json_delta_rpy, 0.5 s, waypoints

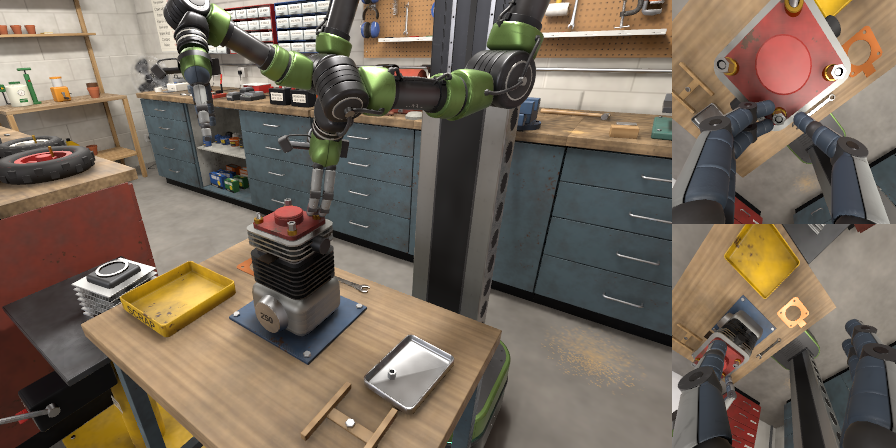R 535 -335 385, 0 0 -100, -59 -81 0, 126, tips 0 -75 146, 12 74 147, -12 74 147. L 506 -64 254, 14 -14 -98, -71 -71 0, 21, tips 0 19 146, 12 -18 147, -12 -19 146. Base. Camera 1027 395 549, -70 -56 -44, -61 79 -4

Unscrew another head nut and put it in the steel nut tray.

{"right": {"position": {"x": 0.4, "y": 0.0, "z": 0.0}, "rotation": {"roll": 0.0, "pitch": -0.1, "yaw": 0.0}, "index": {"index_x": 0.0, "index_y": -0.1, "index_z": 0.0}}, "left": {"position": {"x": 0.3, "y": 3.0, "z": -0.6}, "rotation": {"roll": -1.5, "pitch": -1.9, "yaw": -22.5}, "grip": 0.03, "thumb": {"thumb_x": 0.0, "thumb_y": -9.6, "thumb_z": 0.0}, "index": {"index_x": 0.0, "index_y": 9.4, "index_z": 0.1}, "middle": {"middle_x": 0.0, "middle_y": 7.5, "middle_z": 0.1}}, "base": {"forward": -0.1, "left": 0.0, "turn_left": 0.0}}
